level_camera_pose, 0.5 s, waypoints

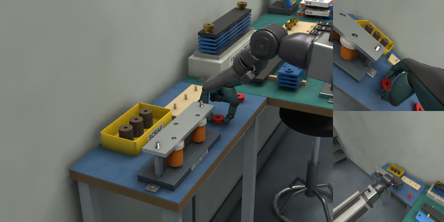R 105 558 1056, 0 100 1, -88 0 48, 28, tips 15 26 122, 24 69 123, 7 69 123, -9 31 78, -18 32 70. Base. Camera 575, -2 45 89, 100 4 0
R526639514500600501412500548028t500500500i500500500m500500500r500500500l500500500 B500500500

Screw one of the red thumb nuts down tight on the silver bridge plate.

R526635514500600501412500548008t503526490i498486497m499487495r500499494l502499495
